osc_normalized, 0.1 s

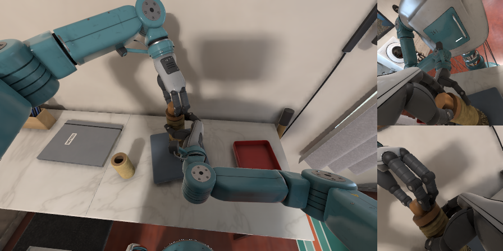R 484 76 204, 62 74 -26, 77 -64 1, 47, tips 15 15 124, 21 76 125, 3 78 125. L 482 77 270, 0 -1 -100, 76 65 0, 31, tips 15 -22 125, 21 -69 126, 4 -68 126. Base. Head 5 50. Camera 155 7 582, 64 5 -77, 8 -100 0

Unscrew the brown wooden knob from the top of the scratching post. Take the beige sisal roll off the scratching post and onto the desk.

[0.000, 0.000, 0.000, 0.000, 0.000, 0.000, 0.33, 0.000, 0.000, 0.000, 0.000, 0.000, 0.000, 0.000, 0.000, 0.000, -0.001, -0.002, -0.004, 0.004, -0.002, 0.334, 0.70, 0.006, -0.091, -0.035, -0.006, 0.059, -0.017, 0.006, 0.028, -0.011, 0.000, 0.000, 0.000, 0.000, 0.000]
